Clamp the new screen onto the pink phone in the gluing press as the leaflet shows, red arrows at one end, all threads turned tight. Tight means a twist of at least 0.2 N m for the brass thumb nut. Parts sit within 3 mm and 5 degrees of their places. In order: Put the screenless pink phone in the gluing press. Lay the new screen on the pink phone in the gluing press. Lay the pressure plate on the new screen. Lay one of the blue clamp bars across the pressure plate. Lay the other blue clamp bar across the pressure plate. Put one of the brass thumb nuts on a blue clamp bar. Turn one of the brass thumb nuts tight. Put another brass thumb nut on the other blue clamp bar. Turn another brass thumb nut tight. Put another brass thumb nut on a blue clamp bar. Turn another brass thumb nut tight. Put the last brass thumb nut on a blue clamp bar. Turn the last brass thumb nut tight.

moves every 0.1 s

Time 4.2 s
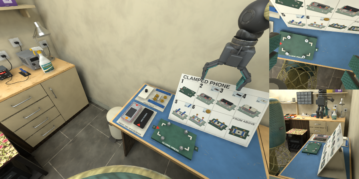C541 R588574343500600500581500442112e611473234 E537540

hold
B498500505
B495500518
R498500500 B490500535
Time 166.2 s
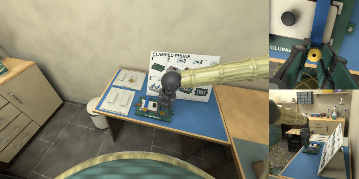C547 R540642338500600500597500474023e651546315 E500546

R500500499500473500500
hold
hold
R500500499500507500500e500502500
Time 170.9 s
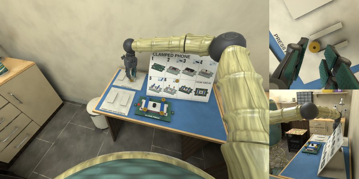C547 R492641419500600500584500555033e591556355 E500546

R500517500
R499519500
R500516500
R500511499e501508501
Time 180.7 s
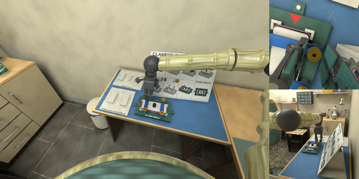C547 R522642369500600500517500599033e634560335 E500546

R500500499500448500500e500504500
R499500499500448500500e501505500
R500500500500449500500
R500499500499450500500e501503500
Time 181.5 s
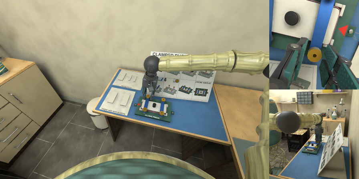C547 R522642369500600500402500521033e635562335 E500546

R499500500500450500500
R500500499500450500500e500503500
R500499500500450500500e501506500
R500500500500450500500
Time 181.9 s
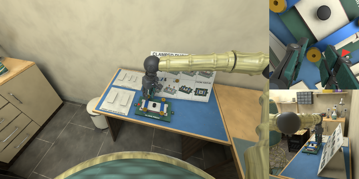C547 R522641369500600500414500448033e635563335 E500546

R500500500500452500500e500502500
R499500500500469500500
R500500500500491500483
R500499500500517500500
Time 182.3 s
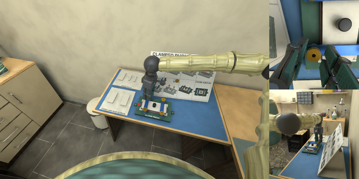C547 R522641369500600500446500416033e636564334 E500546

R500499500500538500500e500500500
R499500500500548500500
R499500500500550500500e500498500
R499500500500550500500
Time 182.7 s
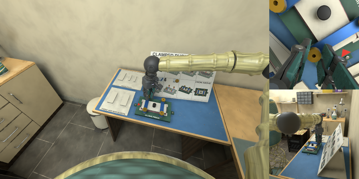C547 R522642369500600500406500465023e635563335 E500546

R500500500500550500490e499498500
R500500500500551500500e499498500
R500500500500550500500e499498500
R500500500500550499500e498497501
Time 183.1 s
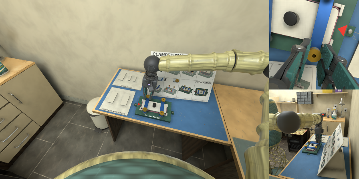C547 R522641369499600500408499539023e635562334 E500546

R500500500500550499500e498497501
R500500500500550499500e499499501
R500500500500550500500
R501500500500550500500e501497499
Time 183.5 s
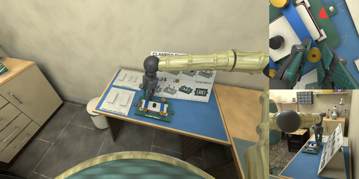C547 R522642369500600500459500591023e635561335 E500546

R501500500500551499500e500499500
R501500499500552499500
R501500499500552499500e499495500
R500500499500552499500e500496500
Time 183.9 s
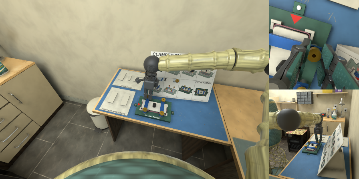C547 R522642369500600500534500594022e635559334 E500546

R500500499500552500500e499497500
R500500499500553500500e499497500
R500500499500553499500e500496500
R500500499500552499500e500496500
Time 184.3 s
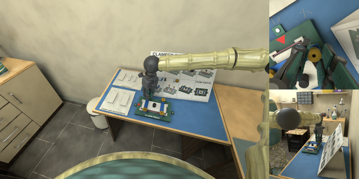C547 R522642369500600500591500542022e634558335 E500546

R500500499500552500500
R500500499500552500500e499496500
R500500499500553500500e499498500
R500500499500553500500e499498500
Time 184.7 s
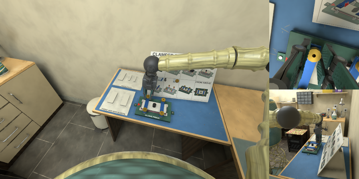C547 R522642369500600500594500466022e634556334 E500546

R500500499500552500500
R500500499500553500500e498496500
R500500499500553500500e499498500
R500500499500552500500e498496500
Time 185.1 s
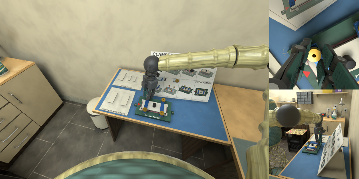C547 R522642369500600500542500409022e633555334 E500546

R500500499500537500500
R499500499500516500500
hold
hold
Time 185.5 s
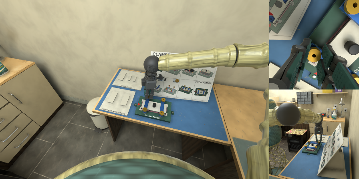C547 R522642369500600500510500400022e633553334 E500546

R500500499500478500510e501504500
R500500499500456500500e502507500
R500499499500447500500e502507500
R499499500500447500500
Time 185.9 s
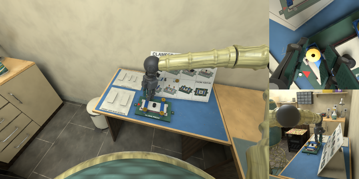C547 R522642369500600500557500418033e633555334 E500546

R499500500500447500500e499503501
R499500500500447500500e500507501
R500500500499448500500
R500500500499448500500e502504500
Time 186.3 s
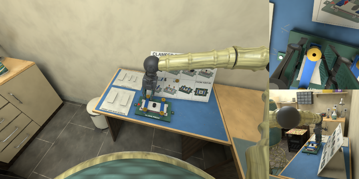C547 R522642369500600500599500483033e633556334 E500546

R500499500500447500500e502506500
R500500500500447500500
R500500500500448500500e501503500
R499500500500448500500e502507500
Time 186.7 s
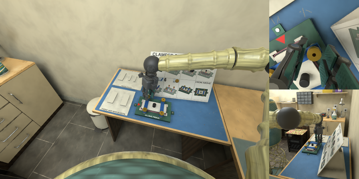C547 R522642369500600500582500558033e634558335 E500546

R500500500500448500500
R500500500500448500500e501503500
R499499500500448500500
R499500500500448500500e501504500
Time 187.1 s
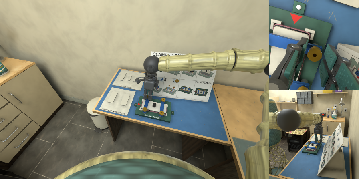C547 R522642369500600500517500599033e634559335 E500546

R499500500500447500500
R500500499500447500500e500503500
R500499500500449500500e501505500
R500500500500450500500
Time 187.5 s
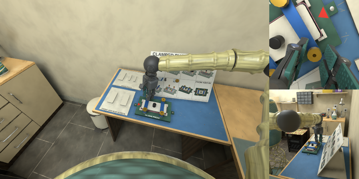C547 R522641369500600500443500582033e635561335 E500546

R500500500500450500500e500502500
R499500499500450500500e501505500
R500500500500450500500
R500500500500450500500e500502500
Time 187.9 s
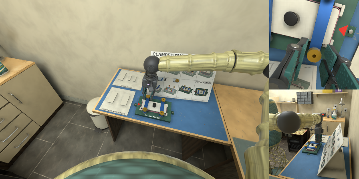C547 R522642369500600500402500521033e635562334 E500546

R499499500499450500500e502505500
R499500500499450500500
R500500500500450500500e500501500
R500500499500450500500e501504500
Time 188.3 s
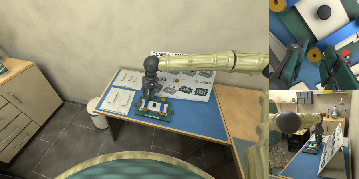C547 R522641369500600500414500449033e635563334 E500546

R500500499500452500500
R500500501500468500500e500501500
R499499500500490500484
R499500500500517500500e501502500
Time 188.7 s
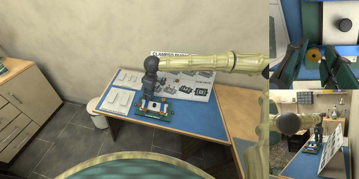C547 R522641369500600500446500416029e635564335 E500546

R500499500500538500500
R500500499500549500500e499498500
R500500499500551500500
R500500499500551500491e499498500
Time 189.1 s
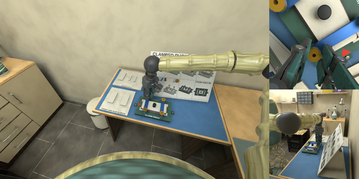C547 R522642369500600500406500465022e635563334 E500546

R500500499500551500500e499498500
R500500499500551500500e499498500
R500500499500550499500e499499501
R500500499500550499500
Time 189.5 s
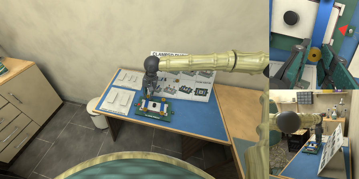C547 R522642369500600500408500539022e635562334 E500546

R500500499500550500500e499497500
R500500499500551500500e499499500
R500500499500551500500e499498500
R500500499500550500500e499497500
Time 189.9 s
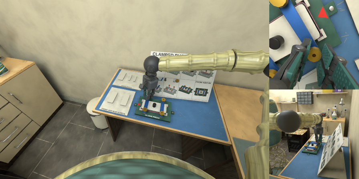C547 R522642369500600500460500591022e635561334 E500546

R500500499500550500500e499498500
R500500499500552500500e499497500
R500500499500552500500e499497500
R500500499500552500500e499497500
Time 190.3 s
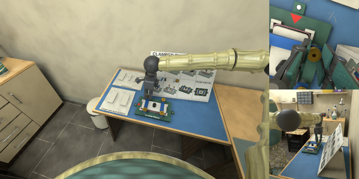C547 R522642369500600500534500594022e635559334 E500546

R500500499500553500500e499497500
R500500499500553500500e499496500
R500500499500553500500e499497500
R500500499500553500500
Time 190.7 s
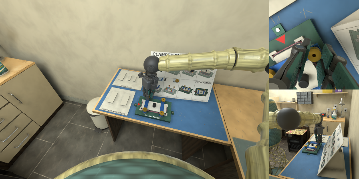C547 R522642369500600500594500533022e634557334 E500546

R500500499500553500500e499497500
R500500499499552500500
R500500499499553500500e500499500
R500500499500553500500
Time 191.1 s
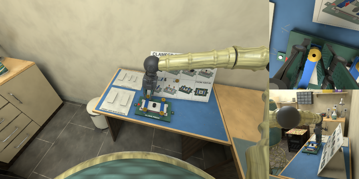C547 R522642369500600500594500466022e634557334 E500546

R500500499500553499500e500497500
R500500499500552499500
R500500499500552500500e498496500
R500500499500552500500e499498500
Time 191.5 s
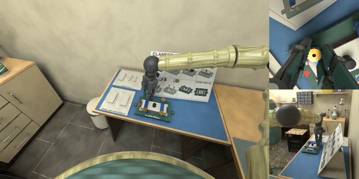C547 R522642369500600500542500409022e633555334 E500546

R500500499500537500500
R500500499500516500500
hold
hold
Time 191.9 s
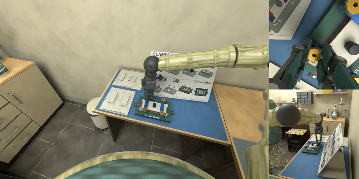C547 R522642369500600500510500401022e633554334 E500546

R500500499500478500511e500501500
R500500499500456500500e501504500
R500500499500447500500e502506500
R500499500500447500500e501505500
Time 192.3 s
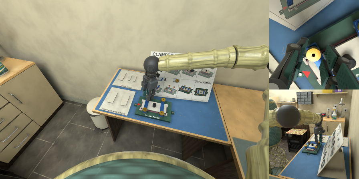C547 R522642369500600500558500418033e633555334 E500546

R500500500500448500500e501504500
R500500500499448500500e502504500
R500500500499447500500e499503501
R499500500500447500500e499503501
